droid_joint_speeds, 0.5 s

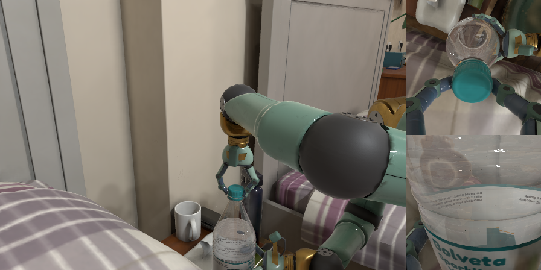R joints 9 20 -44 116 109 64 -11, 417 -105 158, 96 -27 -8, -27 -96 -1, 77, tips 0 -35 98, 0 54 91. L joints 117 -2 -94 79 -77 88 -123, 418 -113 309, 0 0 -100, -92 39 0, 24, tips 0 16 95, 0 -18 95. Torso joints 130. Camera 504 416 605, -4 -95 -32, -100 4 0

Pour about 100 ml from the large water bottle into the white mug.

[0.00, 0.00, 0.00, 0.00, 0.00, 0.00, 0.00, 0.25, 0.000, 0.000, 0.000, 0.000, 0.000, 0.000, 0.00, 0.00, 0.00, 0.00, 0.00, 0.00, 0.00, 0.89, 0.000, 0.000, 0.000, 0.000, 0.000, 0.000, 0.000]
